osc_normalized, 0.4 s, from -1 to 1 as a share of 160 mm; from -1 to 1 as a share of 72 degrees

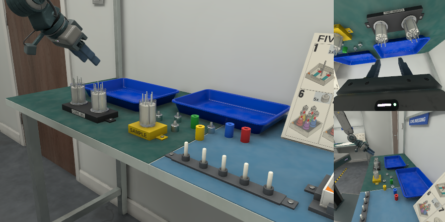R 495 151 179, 69 20 -69, -24 97 4, 50. Base. Camera 210 -678 304, 53 79 -31, 83 -55 2

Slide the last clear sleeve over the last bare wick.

[-0.008, 0.318, 0.238, 0.000, 0.000, 0.000, 0.08, 0.000, 0.000, 0.000]
